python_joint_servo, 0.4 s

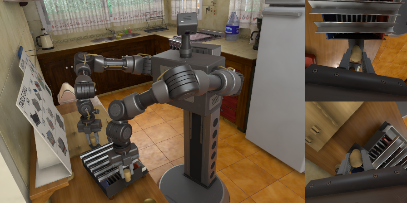R joints 106 28 -115 98 -71 12 117, 545 -231 120, 0 0 -100, -67 75 0, 29. L joints 112 2 -129 80 -56 28 -121, 588 87 135, 0 0 -100, -94 34 0, 29. Torso joints 681. Base. Camera 954 646 785, -62 -64 -45, -68 73 -8
right.servo_j([1.852, 0.490, -2.003, 1.704, -1.243, 0.206, 2.035])
right.gripper.move(0.029)
left.servo_j([1.956, 0.038, -2.246, 1.394, -0.980, 0.489, -2.116])
left.gripper.move(0.029)
torso.move(0.681)
base.move(0.000, 0.000, 0.000)

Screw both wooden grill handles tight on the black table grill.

right.servo_j([1.862, 0.484, -2.019, 1.706, -1.231, 0.213, 2.282])
right.gripper.move(0.025)
left.servo_j([1.954, 0.040, -2.240, 1.393, -0.986, 0.488, -2.355])
left.gripper.move(0.025)
